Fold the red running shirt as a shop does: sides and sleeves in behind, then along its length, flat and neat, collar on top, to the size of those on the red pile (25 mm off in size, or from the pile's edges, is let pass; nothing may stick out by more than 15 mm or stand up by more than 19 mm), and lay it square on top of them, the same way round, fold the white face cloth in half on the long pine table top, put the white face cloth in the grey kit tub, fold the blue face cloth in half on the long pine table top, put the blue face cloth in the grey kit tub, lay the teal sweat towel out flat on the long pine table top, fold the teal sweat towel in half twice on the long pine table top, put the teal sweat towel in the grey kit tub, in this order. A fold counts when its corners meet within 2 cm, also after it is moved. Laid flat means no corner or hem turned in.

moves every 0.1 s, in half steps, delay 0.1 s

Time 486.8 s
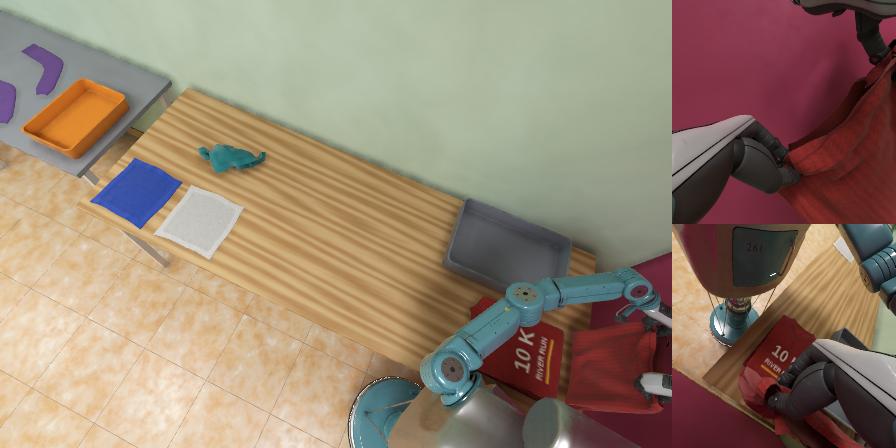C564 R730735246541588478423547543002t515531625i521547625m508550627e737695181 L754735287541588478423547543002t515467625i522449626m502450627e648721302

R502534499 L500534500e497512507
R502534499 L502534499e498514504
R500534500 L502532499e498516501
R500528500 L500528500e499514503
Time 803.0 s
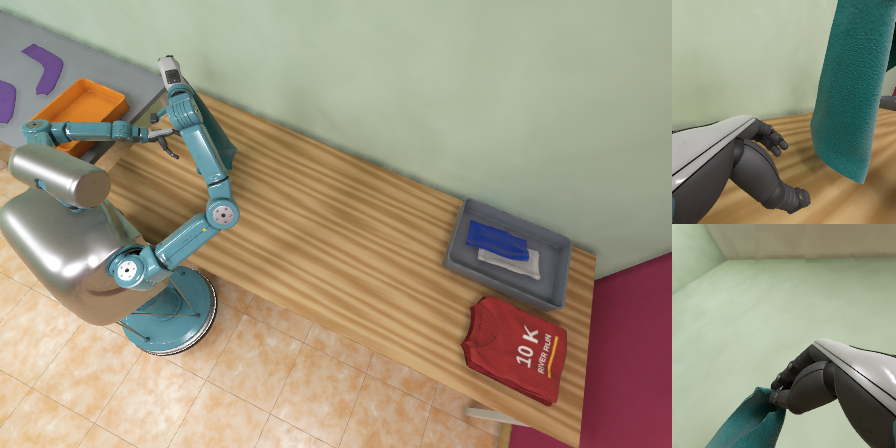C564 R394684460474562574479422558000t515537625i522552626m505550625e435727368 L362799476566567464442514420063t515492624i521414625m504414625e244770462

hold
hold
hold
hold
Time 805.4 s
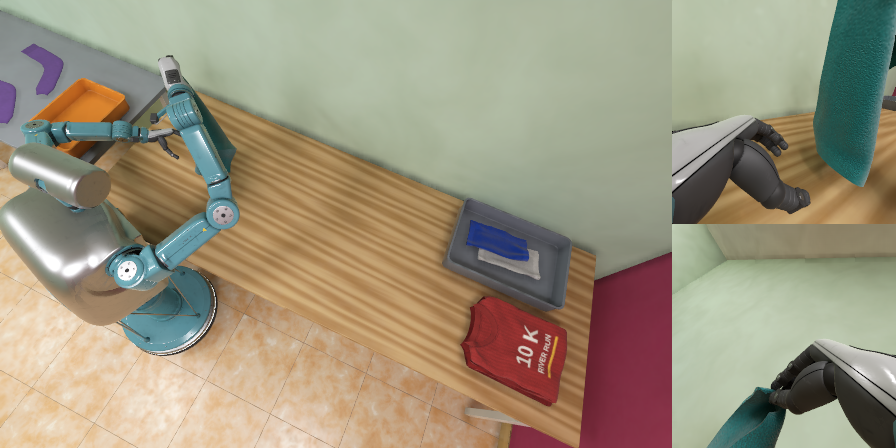C564 R394684460474562574479422558000t515537625i522552626m505550625e435727368 L362799476566567464442514420063t515492624i521414625m504414625e244770462

hold
hold
hold
hold
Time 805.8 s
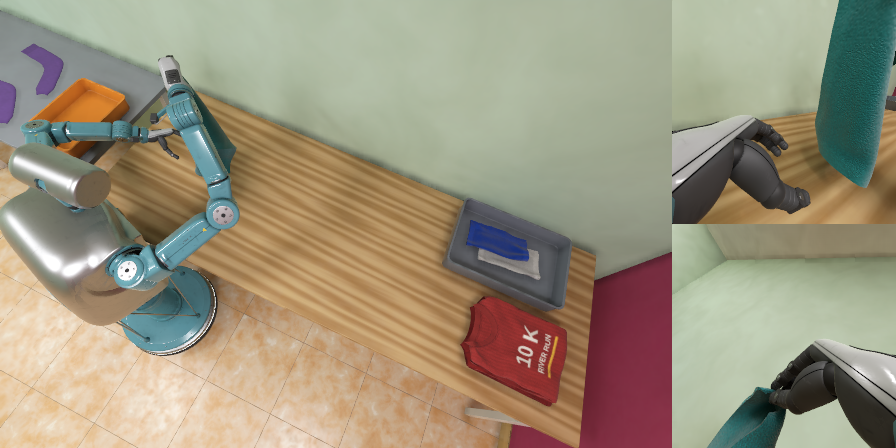C564 R394684460474562574479422558000t515537625i522552626m505550625e435727368 L362799476566567464442514420063t515492624i521414625m504414625e244770462

hold
hold
hold
hold
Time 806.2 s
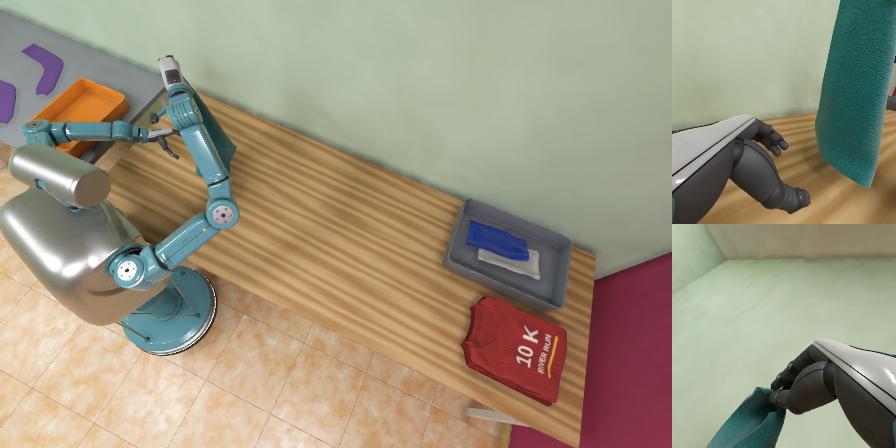C564 R394684460474562574479422558000t515537625i522552626m505550625e435727368 L362799476566567464442514420063t515492624i521414625m504414625e244770462

hold
hold
hold
hold
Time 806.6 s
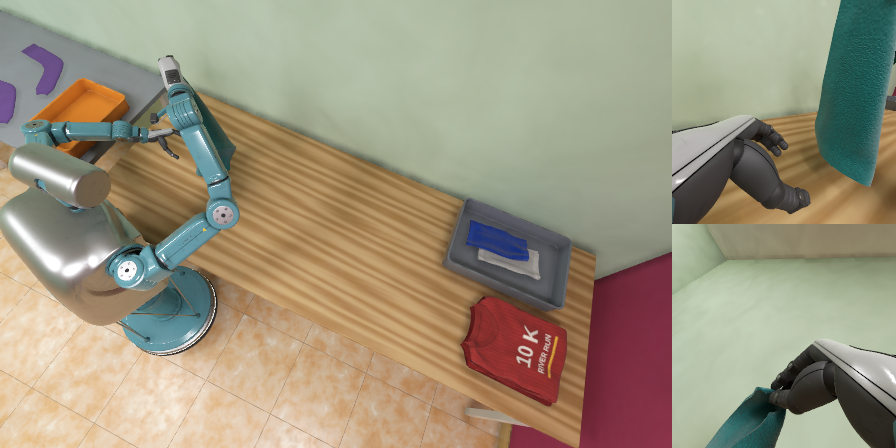C564 R394684460474562574479422558000t515537625i522552626m505550625e435727368 L362799476566567464442514420063t515492624i521414625m504414625e244770462

hold
hold
hold
hold
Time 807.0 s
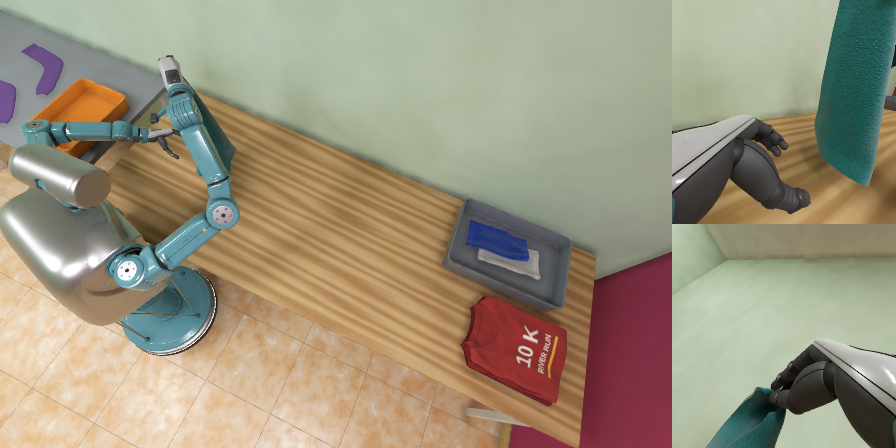C564 R394684460474562574479422558000t515537625i522552626m505550625e435727368 L362799476566567464442514420063t515492624i521414625m504414625e244770462

hold
hold
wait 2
R500502500
R500504500
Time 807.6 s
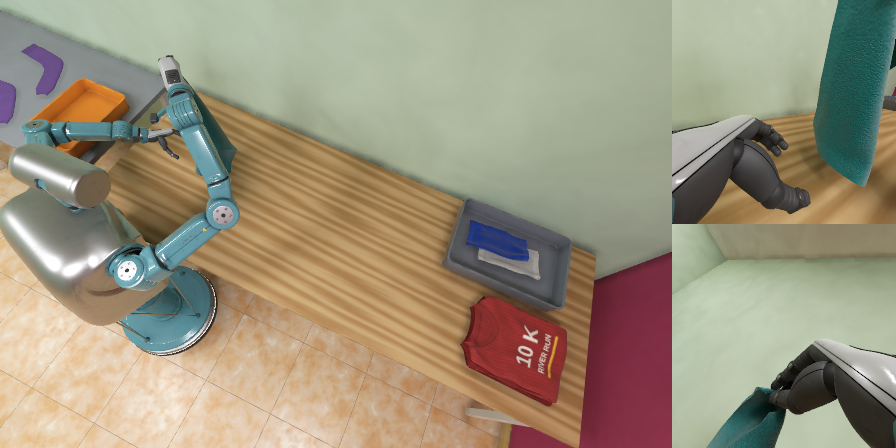C564 R394684460474562574479422558000t515537625i522552626m505550625e435727368 L362799476566567464442514420063t515492624i521414625m504414625e244770462

R500510500 L498500501
R500514500 L497500502500502500500
R500520500499498498500 L497502502
R499524498 L495502503503502501500
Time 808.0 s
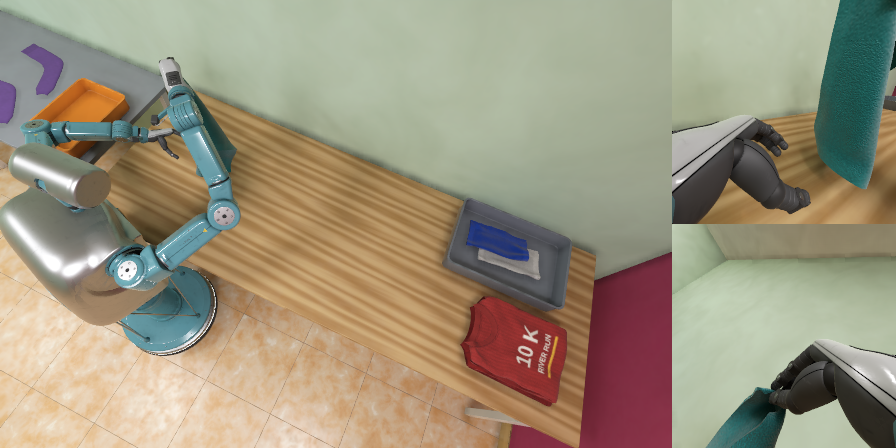C564 R394686460474562574479421558000t515537625i522552626m505550625e436728367 L361799476566567464442514420063t515492624i521414625m504414625e244769462

R499528498497498499500 L495504503
R499528498 L493504504503502501500
R497530499497498499500 L494504506
R496528498497496499500 L494502506500502500500
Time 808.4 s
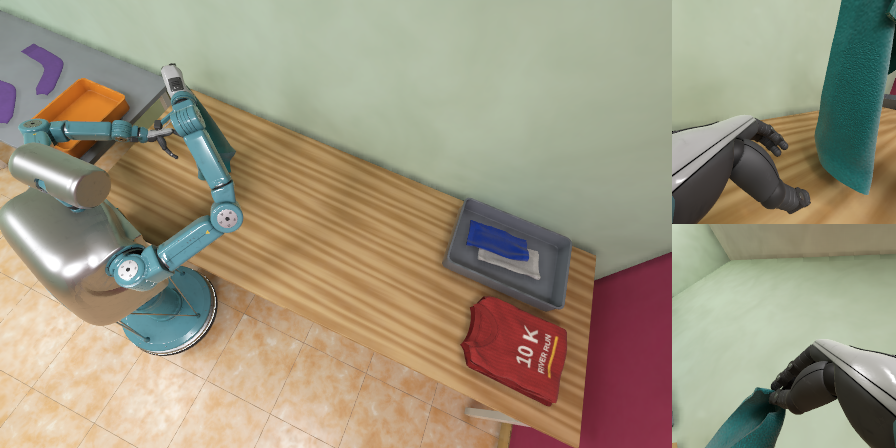C564 R394692460473563573478422559000t515537625i522552626m505550625e437732367 L360800477565567464441515421063t515492624i521414625m504414625e243768462

R496526498 L495504503500502500500
R496522498497496499500 L495504503503502501500
R495520496497490499500 L493504504503502501500
R494520494497484499500 L493502504
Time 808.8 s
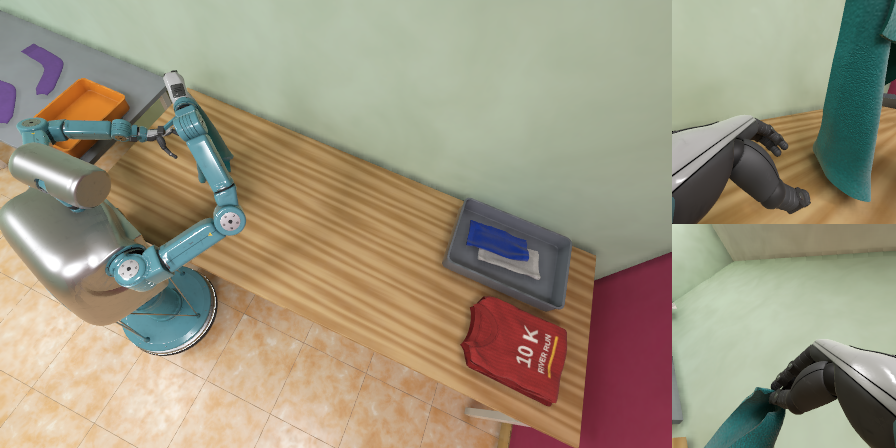C564 R393697459472564571476423560000t515537625i522552626m505550625e439735366 L359801478564568464439516422063t515492624i521414625m504414625e242767462

R491520494499480498500 L494502506501502502500
R488518491499480498500 L496504505503504501500
R483518487497480499500 L495504503
R481516484496480498500 L493504504
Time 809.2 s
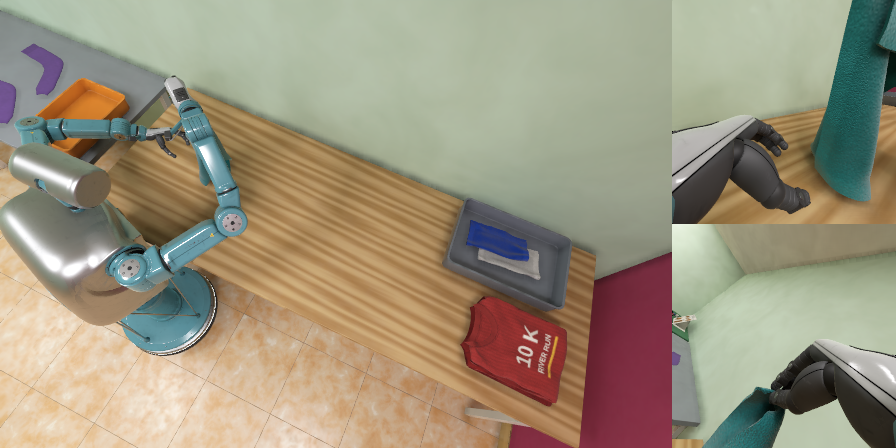C564 R391702458464565566468424557000t515537625i522552626m505550625e439740367 L358801479563569464438516423063t515492624i521414625m504414625e242766462

R478514483496478498500 L493502504501502502500
R477514481497478499500e498508504 L493502504
R478512483497482499500e498508504 L495504503503502501500
R480508482499484498500e498508504 L497504502
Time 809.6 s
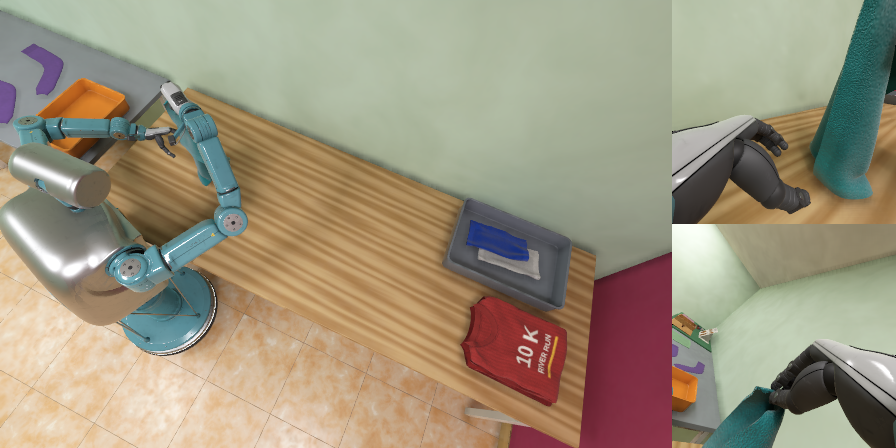C564 R386705454455567558459426553000t515537625i522552626m505550625e438742369 L356802480562569463437517424063t515492624i521414625m504414625e241764462

R480506486499486498500 L498504504500502500500
R485504490499490498500 L498502504500502500500
R490504492498492501500
R494502494 L497500499
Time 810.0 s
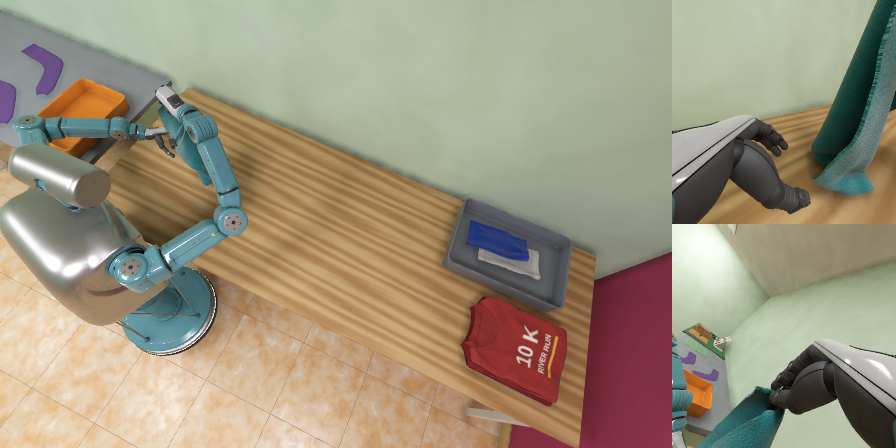C564 R382706451450568554453427550000t516537625i522552626m505550625e437744370 L356803480562570463436517425063t515492624i521414625m504414625e241764462

R496500498500498500500
L500500500
hold
hold
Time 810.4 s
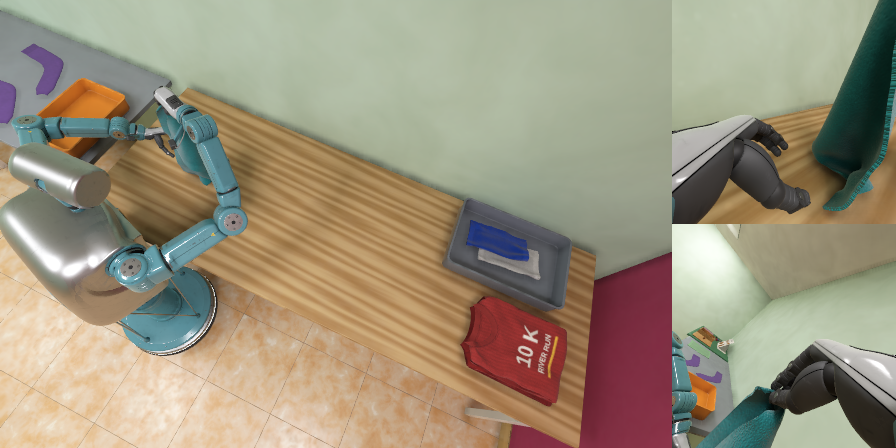C564 R381707450449568552452427549000t516537625i522552626m505550625e437744370 L355803481562570463436517425063t515492624i521414625m504414625e241764462

hold
hold
hold
hold
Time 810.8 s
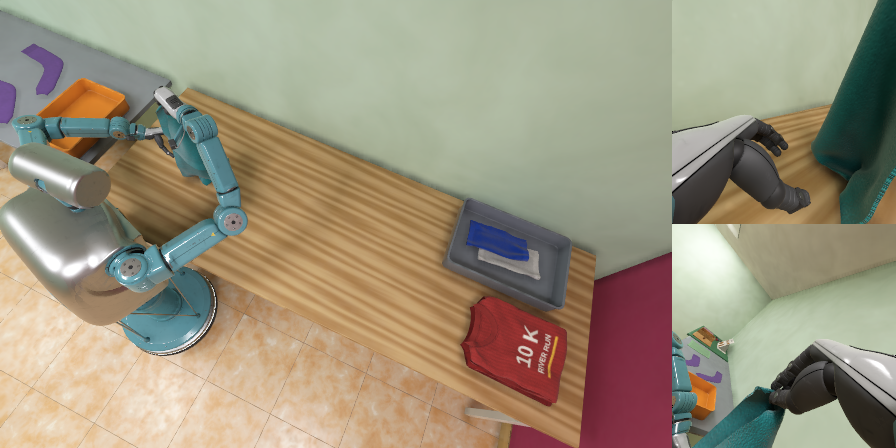C564 R381707450449568552452427549000t516537625i522552626m505550625e437744370 L355803481562570463436517425063t515492624i521414625m504414625e241764462

hold
hold
hold
hold
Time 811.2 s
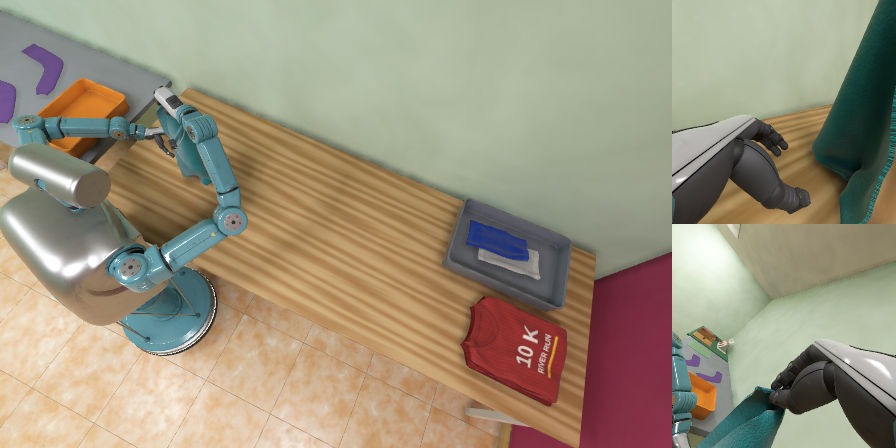C564 R381707450449568552452427549000t516537625i522552626m505550625e437744370 L355803481562570463436517425063t515492624i521414625m504414625e241764462

hold
hold
hold
hold
